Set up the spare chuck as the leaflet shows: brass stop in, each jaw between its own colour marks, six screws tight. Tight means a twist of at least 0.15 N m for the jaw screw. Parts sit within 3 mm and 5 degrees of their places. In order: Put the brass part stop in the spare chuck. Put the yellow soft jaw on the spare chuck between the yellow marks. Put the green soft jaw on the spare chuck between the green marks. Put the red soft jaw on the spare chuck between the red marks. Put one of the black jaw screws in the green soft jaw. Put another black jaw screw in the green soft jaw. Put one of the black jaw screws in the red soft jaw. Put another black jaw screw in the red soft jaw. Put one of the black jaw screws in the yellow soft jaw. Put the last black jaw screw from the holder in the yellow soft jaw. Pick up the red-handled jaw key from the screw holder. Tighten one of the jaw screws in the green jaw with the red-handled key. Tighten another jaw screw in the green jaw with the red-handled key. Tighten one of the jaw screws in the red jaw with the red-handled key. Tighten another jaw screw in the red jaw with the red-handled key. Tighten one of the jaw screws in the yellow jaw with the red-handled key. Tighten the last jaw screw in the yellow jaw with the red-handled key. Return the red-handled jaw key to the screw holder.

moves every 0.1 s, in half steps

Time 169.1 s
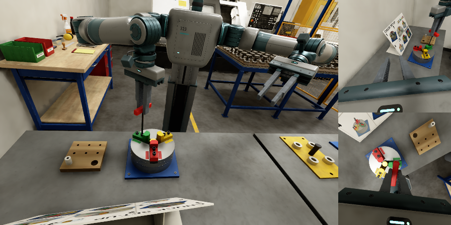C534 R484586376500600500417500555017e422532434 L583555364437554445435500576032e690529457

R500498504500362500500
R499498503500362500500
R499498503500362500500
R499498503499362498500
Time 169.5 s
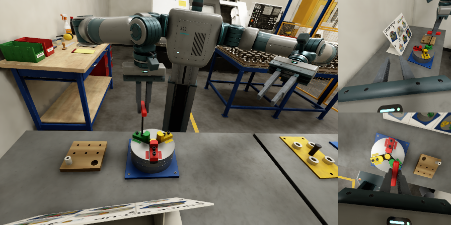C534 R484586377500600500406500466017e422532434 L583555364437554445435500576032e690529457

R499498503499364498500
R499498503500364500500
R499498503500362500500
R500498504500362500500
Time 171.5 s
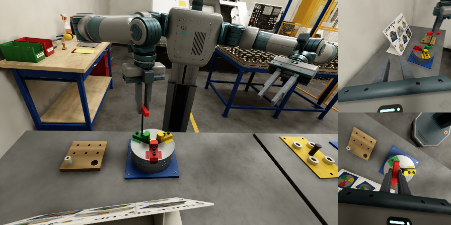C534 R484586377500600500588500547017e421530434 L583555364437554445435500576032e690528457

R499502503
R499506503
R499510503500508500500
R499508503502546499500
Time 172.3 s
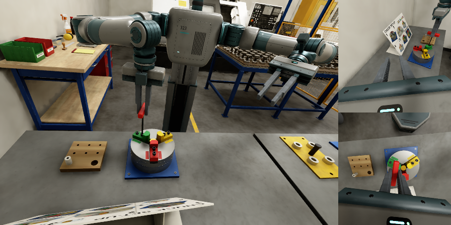C534 R484588377500600500598500478017e422531434 L583555364437554445435500576032e690528457

R499500503502636499500
R499500503502638499500
R499500503502638499500e502502499
R499500503500638500500
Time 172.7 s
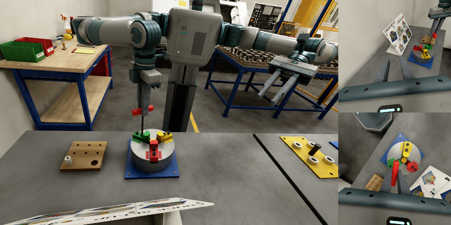C534 R484588377500600500550500414017e422532434 L583555364437554445435500576032e690528457

R499500503500638500500
R499500503500638500500
R499500503500638500500
R499500503499638498500
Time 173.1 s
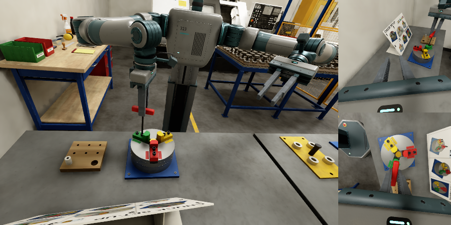C534 R484588377500600500471500404017e422532434 L583555364437554445435500576032e690529457

R497500503499638498500
R497500503499636498500
R499500503502636499500
R499500503502638499500
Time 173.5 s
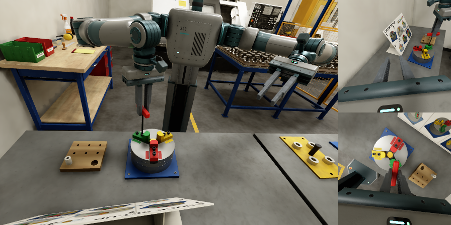C534 R484588377500600500410500456017e422533434 L582555364437554445435500576032e690529457

R499500503502638499500
R499500503500638500500
R499500503500638500500e502500499
R499500503500638500500
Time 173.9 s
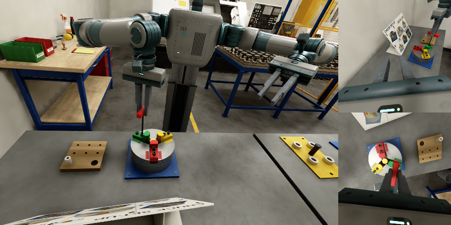C534 R484588377500600500404500526017e422534434 L583555364437554445435500576032e690529457

R497500503500638500500
R497500503502638499500
R497500503502638499500
R497500503502636499500
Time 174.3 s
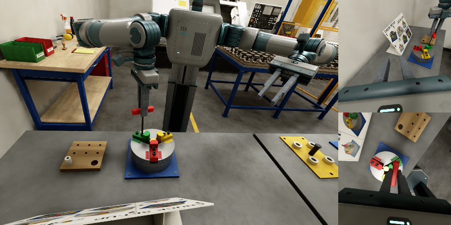C534 R484588377501600500463500593017e422534434 L583555364437554445435500576032e690529457

R499498503500630500500
R499490503500592500500
R499482503500540500500
R499480503500470500500
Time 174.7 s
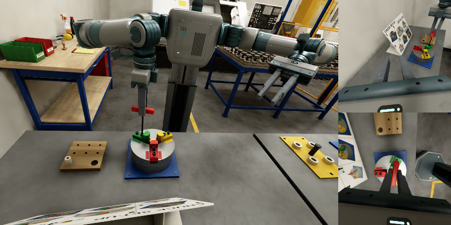C534 R484587377500600500511500599017e422535434 L582555364437554445435500576032e690529457

R499484503500414500500
R499494503500378500500
R499498503499366498500
R499498503497364499500
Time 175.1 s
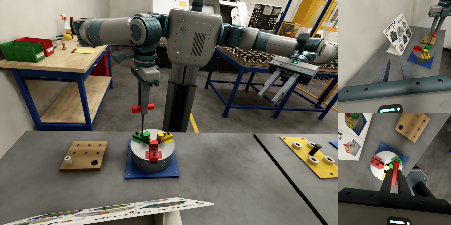C534 R484586377500600501444500583017e423533433 L583555364437554445435500576032e690529457

R497498503497362499500
R497498503497362499500
R499498503500362500500
R499498503500362500500
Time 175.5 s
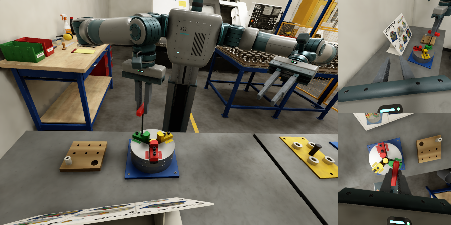C534 R484585377501600500401501515017e422533434 L582555364437554445435500576032e690529457

R499498503500362500500
R499500503499362498500
R499500503499362498500
R497498503497362499500
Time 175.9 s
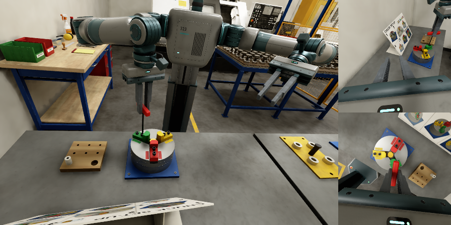C534 R485586377501600500422501438017e422532434 L583555364437554445435500576032e690529457

R497498503498362501500
R497498503498362501500
R499498503500362500500
R499498503500362500500
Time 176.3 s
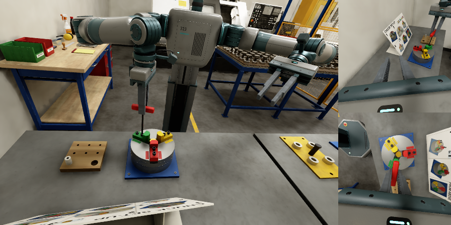C534 R484586377500600500493500400017e422532434 L583555364437554445435500576032e690529457

R499498503500362500500
R499498503500362500500
R499498503499362498500
R497498503499364498500
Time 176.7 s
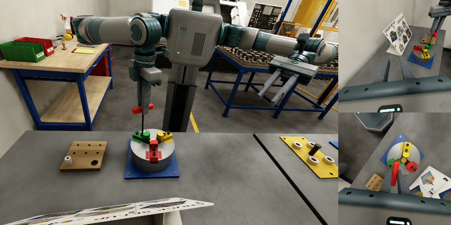C534 R485586377501600500568500427017e422531434 L583555364437554445435500576032e690529457

R497498503500364500500
R497498503498362501500
R499498503498362501500
R497498503500362500500
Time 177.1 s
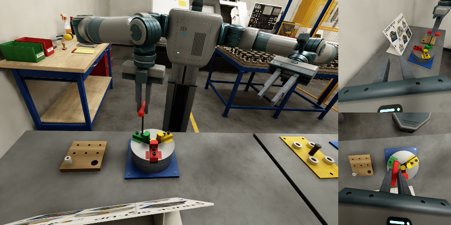C534 R484586377500600500600500500017e422531434 L583555364437554445435500576032e690529457

R497498503500370500500
R497498503500408500500
R499498503500452500500
R499498503500484500500
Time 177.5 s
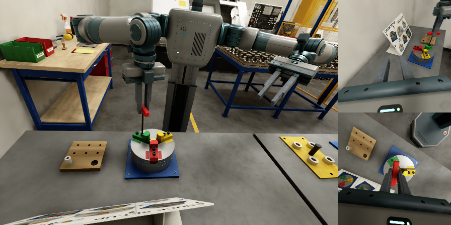C534 R484586377500600500588500547017e422531434 L583555364437554445435500576032e690529457

hold
hold
R497500503497500499500
R496504502
R496508502
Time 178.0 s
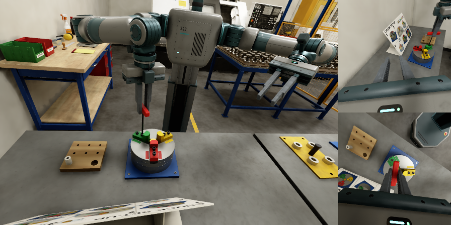C534 R484586377500600500587500549017e421531434 L583555364437554445435500576032e690529457

R496510502500508500500
R499508503500546500500
R499504503500590500500e504502498
R499500503500622500500
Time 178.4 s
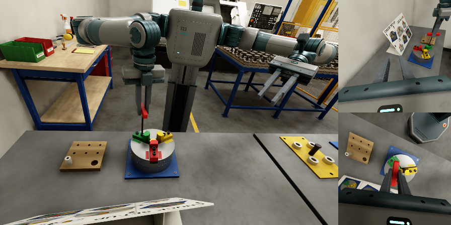C534 R484588377500600500596500528017e421532434 L583555364437554445435500576032e690529457

R499500503500634500500
R499500503500636500500
R499500503500638500500
R499500503500638500500
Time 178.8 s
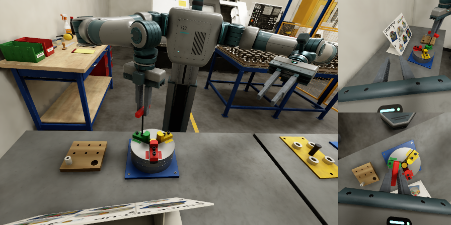C534 R484588377500600500591500460017e422532434 L583555364437554445435501576032e690528457

R499500503499638498500
R498500501499638498500
R498500501499638498500e500502500
R498500501499638498500
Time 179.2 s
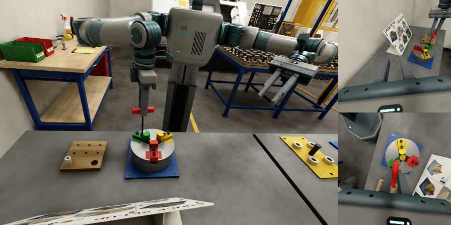C534 R484588377500600500532500405017e422533434 L583555364437554445435500576032e690528457

R498500501500638500500
R498500501500638500500
R498500501500638500500
R497500503497638499500
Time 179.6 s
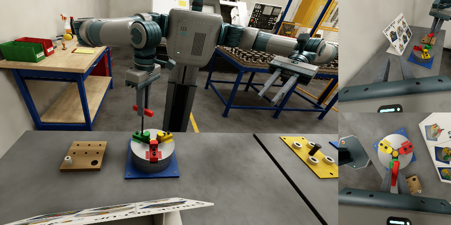C534 R484588377500600501444500417017e422533433 L583555364437554445435500576032e690529457

R497500503497638499500
R497500503499638498500
R498500501500638500500
R498500501500638500500
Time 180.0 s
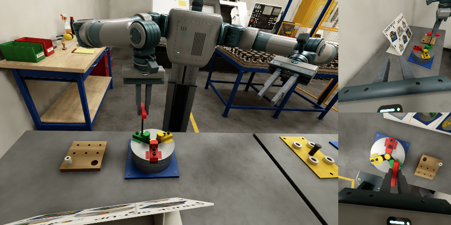C534 R484588377501600500401501485017e422535434 L582555364437554445435500576032e690529457

R498500501500638500500
R497500503500638500500
R497500503499638498500
R497500503500638500500
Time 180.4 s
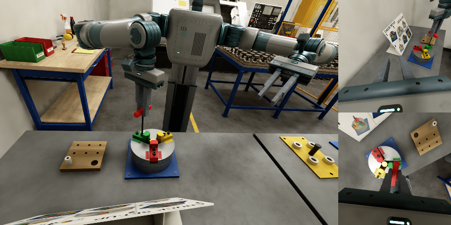C534 R484588377500600500422500563017e422536434 L583555364437554445435500576032e690529457

R497500503500638500500
R499500503500638500500
R499498503500632500500e502500499
R499490503500594500500
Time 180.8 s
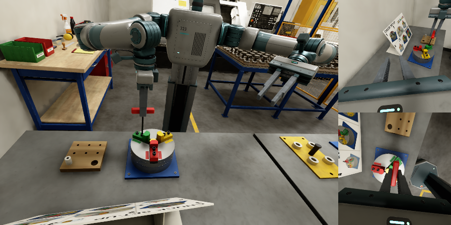C534 R484588377500600500492500600017e422537434 L583555364437554445435500576032e690529457

R496482502500542500500e501474497
R496480502500470500500e499466498
R496484502500414500500e501468497
R500496504500378500500
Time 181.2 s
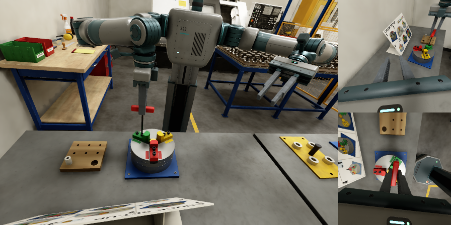C534 R484586377500600500500500600017e422533434 L582555364437554445435500576032e690529457

R499498503499366498500
R501498502497364499500
R498498501497362499500
R499498503498362501500
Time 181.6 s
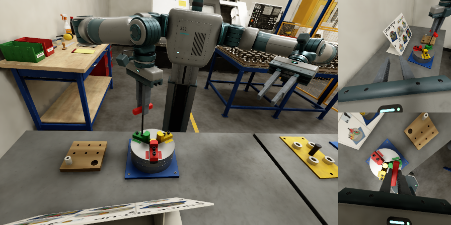C534 R484586377501600500422501563017e422532434 L583555364437554445435500576032e690529457

R499498503500362500500
R499498503500362500500
R499498503500362500500
R499498503498362501500
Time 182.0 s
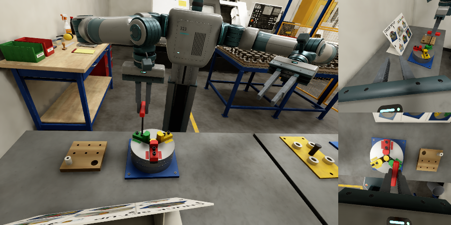C534 R484586377500600500401500485017e422531434 L583555364437554445435500576032e690529457

R499498503498362501500
R499498503500362500500
R497498503500362500500
R498498505500362500500
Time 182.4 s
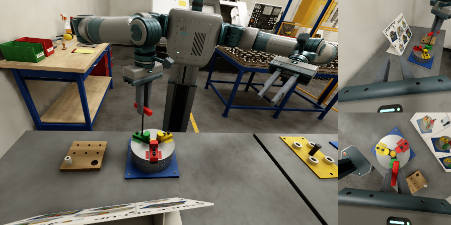C534 R484586377500600500444500417017e422531434 L583555364437554445435500576032e690529457

R498498505500362500500
R498498505500362500500
R499498503500362500500
R499498503500362500500
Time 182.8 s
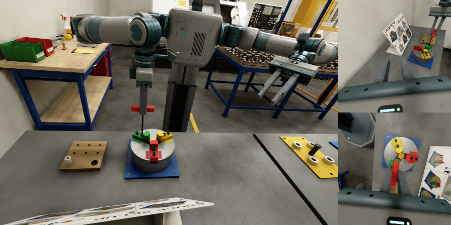C534 R484586377500600500522500403017e422531434 L583555364437554445435500576032e690529457

R499498503500362500500
R497498503500362500500
R497498503500362500500
R497498503498362501500
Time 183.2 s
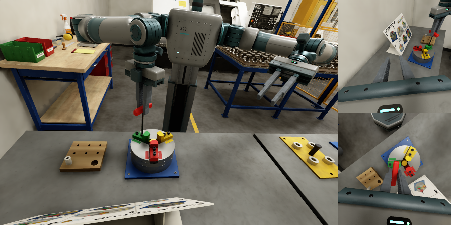C534 R484586377500600500581500442017e422530434 L583555364437554445435500576032e690529457

R497498503498362501500
R497498503498362501500
R498498501500370500500
R498498501500408500500
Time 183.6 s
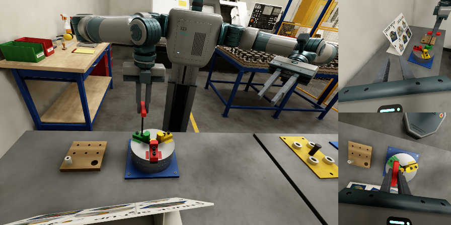C534 R484586377500600500596500529017e421530434 L583555364437554445435500576032e690529457

hold
hold
hold
hold
R497500503
